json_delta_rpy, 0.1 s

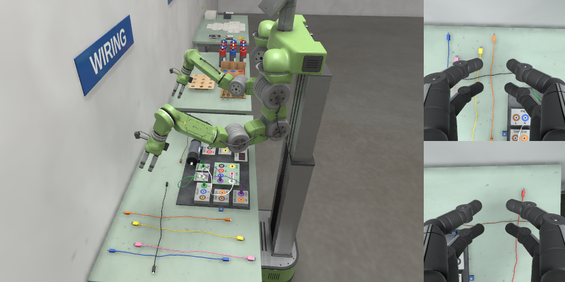R 568 -342 1100, 40 1 -91, 0 -100 -1, 30, tips 18 -23 147, 18 23 146, -18 23 147, -18 -23 147. L 569 332 1123, 41 1 -91, 0 -100 -1, 29, tips 18 23 147, 18 -23 147, -18 -23 147, -18 23 147. Base. Camera 229 1245 1925, 7 -80 -59, -100 -8 0

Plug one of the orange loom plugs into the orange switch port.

{"base": {"forward": 11.2, "left": -14.0, "turn_left": 0.0}}
